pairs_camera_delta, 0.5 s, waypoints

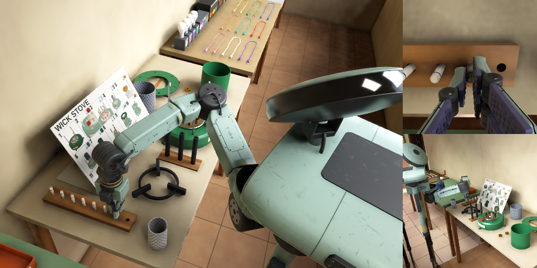R -277 244 1037, -10 74 67, 95 28 -16, 7. Base. Camera 959, 10 -73 -67

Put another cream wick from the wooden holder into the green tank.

position x=+2 y=-10 z=-8 rotation rx=+0.3 ry=-0.2 rz=-0.6 grip=-7 | base forward=+0 left=+0 turn_left=+0.0
